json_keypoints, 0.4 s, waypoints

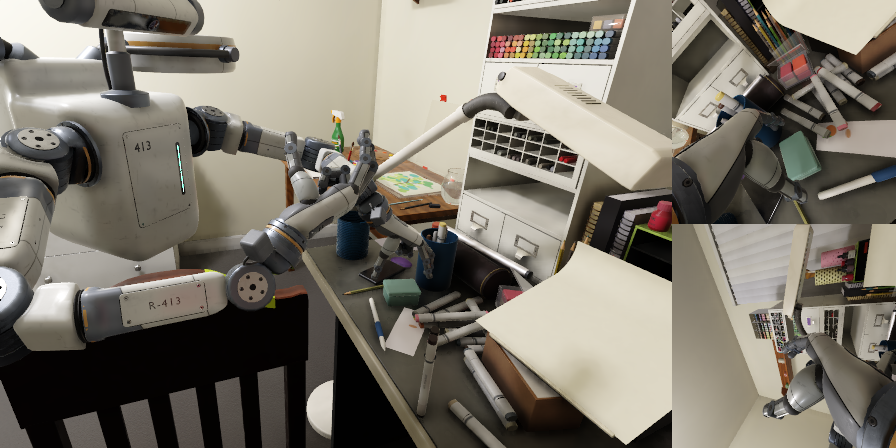R 465 -31 1142, -32 56 76, 86 50 0, 84, tips 15 -3 125, 24 97 125, 7 96 125, -10 40 66, -21 39 59. L 534 222 818, 2 -2 -100, -84 -54 -1, 96, tips 15 14 122, 24 -106 124, 6 -107 125, -10 -41 62, -22 -40 56. Camera 692 -516 1247, -37 84 -39, 91 41 3
{"right": {"points": [503.2, -98.0, 1050.6, 419.3, -57.1, 1142.4, 509.7, -4.6, 1142.1], "thumb": [15.0, -3.1, 124.5], "index": [23.8, 96.7, 125.0], "middle": [6.7, 96.2, 125.4], "ring": [-9.9, 40.5, 65.9], "little": [-21.5, 39.5, 59.4]}, "left": {"points": [531.3, 224.4, 938.2, 484.8, 190.9, 817.8, 582.7, 253.1, 818.6], "thumb": [14.9, 13.9, 122.2], "index": [24.1, -106.0, 124.0], "middle": [6.5, -106.6, 125.0], "ring": [-10.0, -40.9, 61.7], "little": [-21.6, -39.5, 55.8]}}

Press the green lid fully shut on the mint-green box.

{"right": {"points": [503.1, -98.1, 1050.6, 419.0, -57.3, 1142.4, 509.7, -4.6, 1142.1], "thumb": [14.7, -3.3, 124.2], "index": [23.9, 97.0, 124.9], "middle": [6.5, 96.6, 125.3], "ring": [-9.9, 40.5, 65.7], "little": [-21.3, 39.4, 59.1]}, "left": {"points": [461.7, 217.7, 1001.0, 442.5, 188.5, 872.4, 537.7, 250.3, 896.5], "thumb": [14.7, 12.6, 123.0], "index": [24.0, -106.0, 124.1], "middle": [6.5, -106.5, 125.1], "ring": [-10.0, -40.7, 64.6], "little": [-21.6, -39.5, 57.8]}}
